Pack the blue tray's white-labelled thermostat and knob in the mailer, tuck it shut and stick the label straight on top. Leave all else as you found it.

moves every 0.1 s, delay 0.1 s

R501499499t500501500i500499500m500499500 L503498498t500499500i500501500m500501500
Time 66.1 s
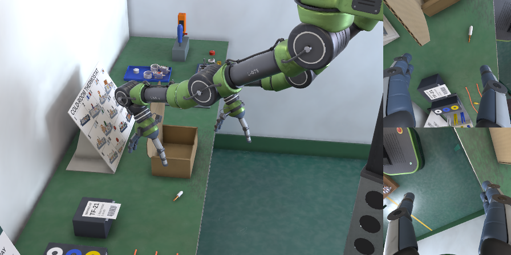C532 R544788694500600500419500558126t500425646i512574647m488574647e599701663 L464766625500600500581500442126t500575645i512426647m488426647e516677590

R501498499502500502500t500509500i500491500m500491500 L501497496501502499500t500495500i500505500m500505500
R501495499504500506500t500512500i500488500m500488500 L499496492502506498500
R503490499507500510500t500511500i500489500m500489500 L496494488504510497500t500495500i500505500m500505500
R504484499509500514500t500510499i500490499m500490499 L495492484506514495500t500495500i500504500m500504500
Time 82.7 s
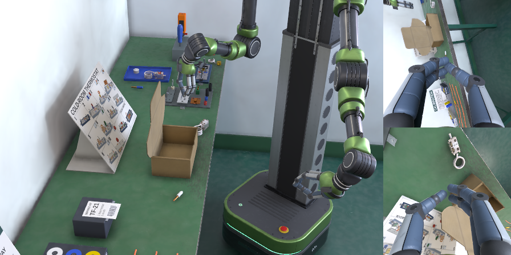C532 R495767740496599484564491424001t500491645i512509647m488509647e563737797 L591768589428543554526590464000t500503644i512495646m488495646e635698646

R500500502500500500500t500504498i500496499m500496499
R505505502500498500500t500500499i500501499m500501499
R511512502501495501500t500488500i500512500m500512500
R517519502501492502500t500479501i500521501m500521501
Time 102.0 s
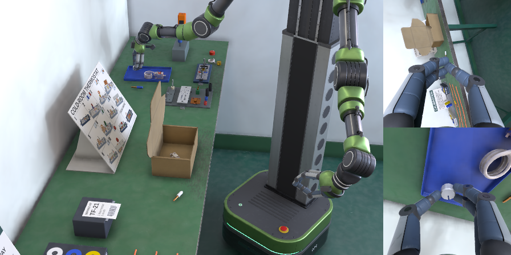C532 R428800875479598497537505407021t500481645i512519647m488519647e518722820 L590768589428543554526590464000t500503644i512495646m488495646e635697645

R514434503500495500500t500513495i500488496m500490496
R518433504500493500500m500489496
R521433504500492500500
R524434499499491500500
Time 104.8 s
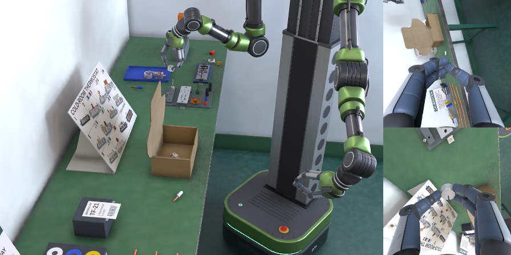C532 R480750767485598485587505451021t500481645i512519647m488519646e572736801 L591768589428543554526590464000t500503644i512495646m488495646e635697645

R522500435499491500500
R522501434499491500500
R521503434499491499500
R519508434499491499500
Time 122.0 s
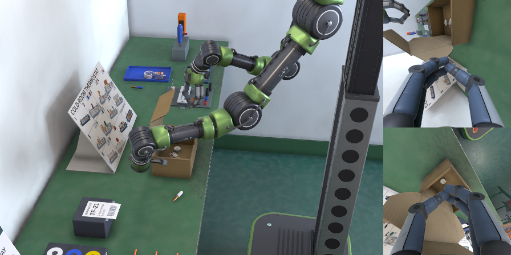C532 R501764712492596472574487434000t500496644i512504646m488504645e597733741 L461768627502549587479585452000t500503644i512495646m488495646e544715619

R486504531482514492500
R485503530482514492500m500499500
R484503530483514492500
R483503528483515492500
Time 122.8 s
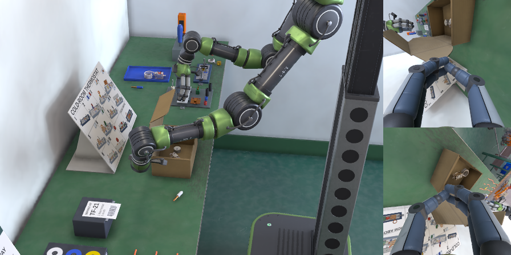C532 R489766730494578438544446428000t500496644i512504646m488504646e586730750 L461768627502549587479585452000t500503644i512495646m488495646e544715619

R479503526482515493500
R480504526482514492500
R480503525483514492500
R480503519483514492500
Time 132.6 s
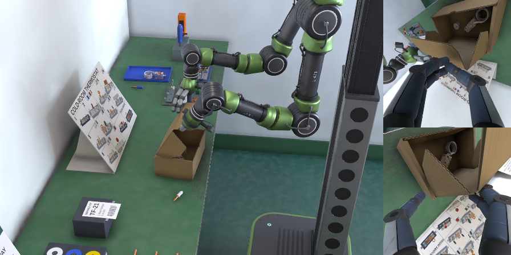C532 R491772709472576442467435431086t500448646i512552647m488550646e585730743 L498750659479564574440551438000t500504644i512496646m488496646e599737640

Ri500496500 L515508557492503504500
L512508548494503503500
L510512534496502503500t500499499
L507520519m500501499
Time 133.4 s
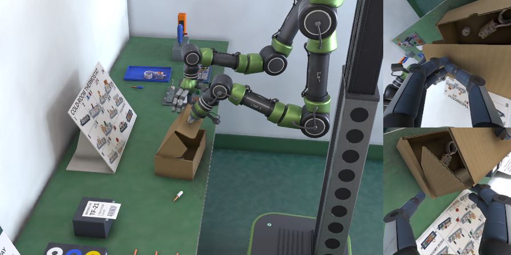C532 R491772709472576442467435431084t500448646i512548647m488550646e585730743 L504761680478571567436541435000t500503644i512495646m488495646e609736639

R504501500 L500529501t500496498i500504498m500504498
R508505499 L500531500t500496498i500505498
R513509499 L503531500t500496498m500505498
R517512498 L505530499t500494497i500506497m500506497
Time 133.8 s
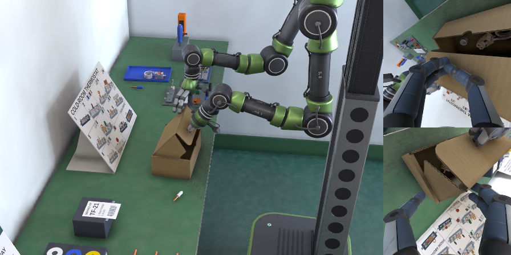C532 R492773709472576442467435431085t500448646i512550647m488550646e586730743 L504771681478571567436541435000t500502644i512495646m488495646e612736638

R518513498 L506528499t500494498i500505498m500505498
R517514498 L507525499t500496499i500503499m500503499
R514514498 L507519499
R512514498 L507512500
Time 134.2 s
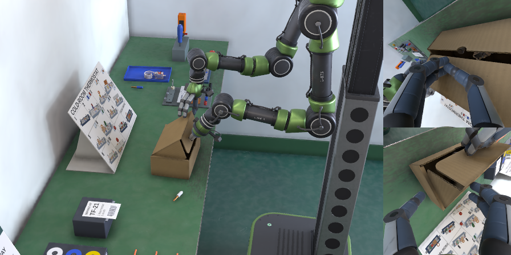C532 R498777708472576442467435431085t500448646i512551646m488550646e591732744 L506780680478571567436541435000t500502644i512495646m488495646e614735638

R512513498 L506507500
R512514498 L506504500
R512515498i500497501 L510500499
R512518498i500493501 L517494498t500499500i500502499m500502500
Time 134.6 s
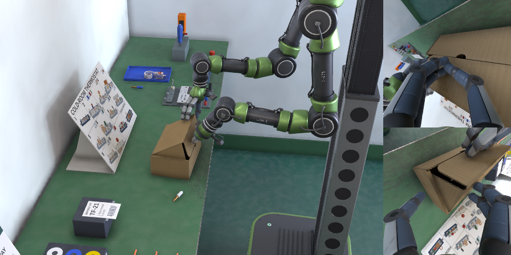C532 R501781708471576441467435432089t500448646i512557645m488550646e595733744 L508783680478571567436541435000t500502644i512495647m488495646e616735637

R510519498i500488502 L520486495
R509519498i500483503 L520478490t500501500i500501500m500501500
R508518499i500479503 L516473482t500498499i500502499m500502499
R507518499i500477503 L510470473t500501500i500501500m500501500
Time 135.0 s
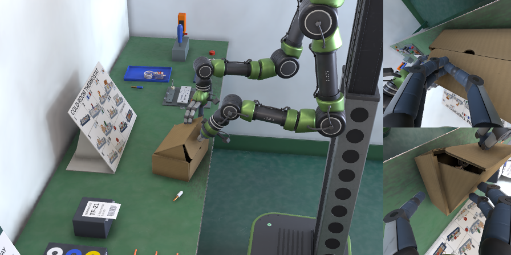C532 R503786707471575440467434433091t500448646i512563644m488550646e598734745 L514778678477571567436541435000t500503645i512495647m488494647e622734636

R506519500i500476503 L504471464
R506520500i500476502 L498473457
R504518500i500482500 L495477453i500501499m500501499
R504518500 L494480453
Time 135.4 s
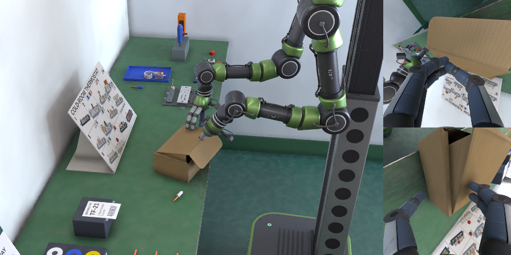C532 R505791707472576441467435432084t500448646i512547647m488550646e599734745 L515769666477571567436541435000t500504645i512495647m488495647e625733640

R503516500i500490500 L495484456
R503514501i500493500 L495487462t500499499
R503506501i500492500 L497492472i500502499m500502499
R502493500i500491501 L497495484
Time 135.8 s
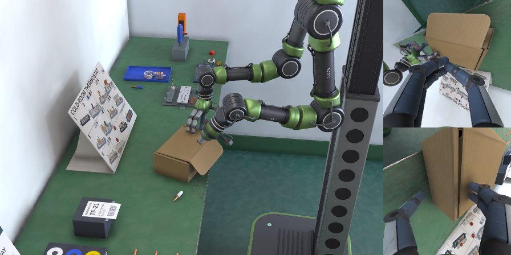C532 R505795707471575440467434433085t500448646i512549646m488551646e600734745 L513764652478571567436541435000t500503645i512495646m488495646e620734645

R501486499 Lt500499499
R501486499i500491501 L500499498
Ri500496500
Ri500498500
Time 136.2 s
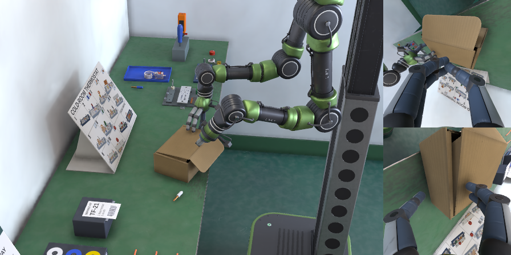C532 R505792707472576441467435432082t500448646i512543647m488551646e600734745 L512763649478571567436541435000t500503644i512495646m488495646e618735646

Ri500501500
R501500501i500502500
Ri500503500
Ri500504500
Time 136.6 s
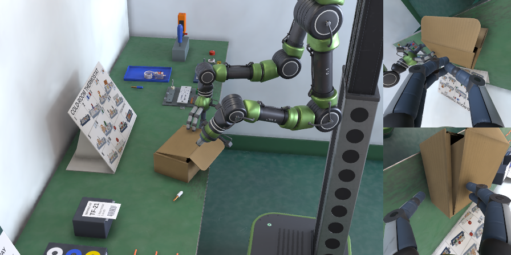C532 R506791707472576442467435431082t500448646i512544647m488551646e600734745 L513763649478571567436541435000t500503644i512495646m488495646e618735646

Ri500504499
R500500499i500504499 L501500500
Ri500504499
Ri500503500
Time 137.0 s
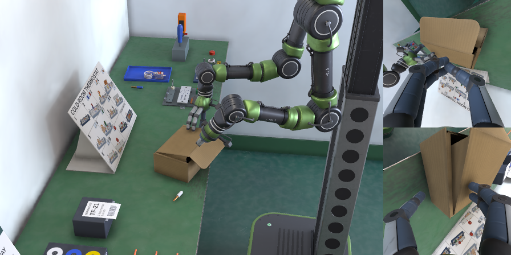C532 R506791707472576442467435431085t500448646i512549646m488551646e600734745 L513763649478571567436541435000t500503644i512495646m488495646e618735646

Ri500502500
hold
hold
hold
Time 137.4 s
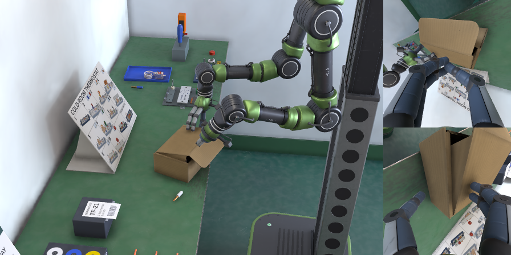C532 R505791707472576442467435431086t500448646i512552646m488551646e600734745 L513763649478571567436541435000t500503644i512495646m488495646e618735646

R502504500
R504509499
R503510499i500499501
R501508499i500498501
R497504500i500497501
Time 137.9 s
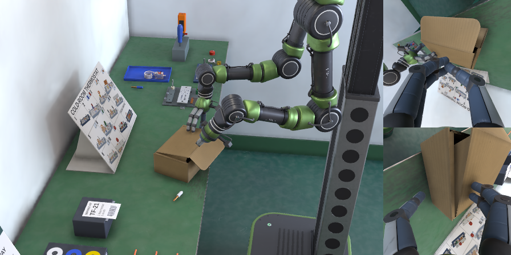C532 R506793706472576441467435432087t500448646i512553646m488551646e600734745 L513763649478571567436541435000t500503644i512495646m488495646e618735646

R493502500i500497501
R489500501501500500500i500496501
R485500502
R483500503
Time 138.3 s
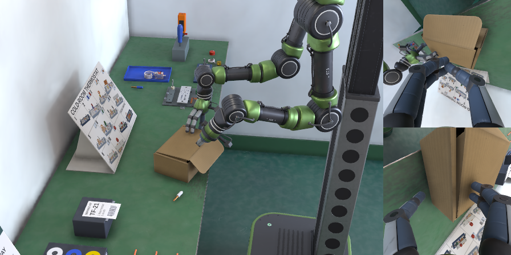C532 R504794706472576441467435432087t500448646i512553647m488551646e598734744 L513763649478571567436541435000t500503644i512495646m488495646e618735646

R482500503i500495501
R482500503i500495500
R483500502 L501499500
R485499502
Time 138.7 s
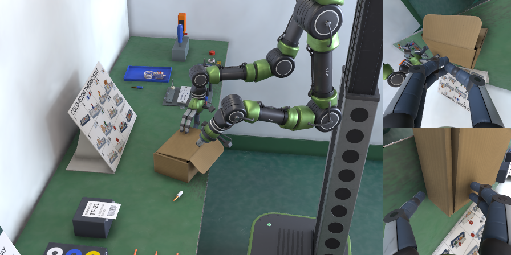C532 R498794707472576442467435431086t500448646i512551647m488551646e593732744 L513763649478571567436541435000t500503644i512495646m488495646e618735646

R488500501
R492500501
hold
hold
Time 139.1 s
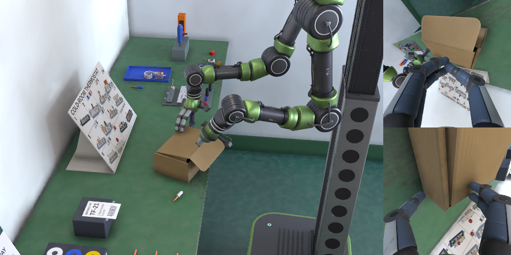C532 R494794708472576442467435431085t500448646i512550647m488551646e588731743 L513763649478571567436541435000t500503644i512495646m488495646e618735646

hold
R499498501 L502497510500503500500
R498496503 L504495520500506500500
R496494504 L505492529500509500500
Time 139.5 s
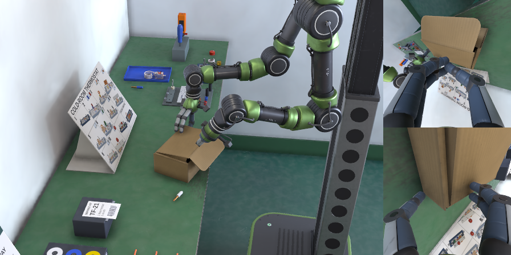C532 R493794708472576442467435431085t500448646i512550647m488551646e588731743 L513763649478571567436541436000t500503644i512495646m488495646e618735646

R495493505 L506491533500510500500
R495493505 L506490535500511500500
R496492504 L507490536500511500500
R500490502i500499500 L507490536500511500500
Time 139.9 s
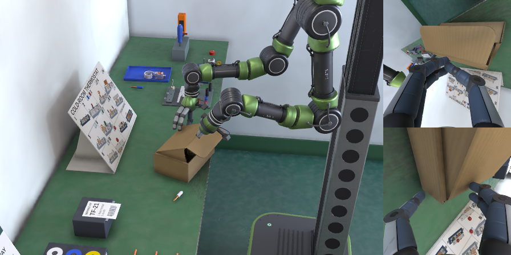C532 R491792709472576442467435431085t500448646i512549647m488551646e586730743 L514761659485571569429541443000t500503644i512495646m488495646e618735643

R505486500i500502500 L507490535500511500500
R510483497 L507490535501511500500
R514481495 L507491535501511500500
R516482493i500502500 L506492532501510500500
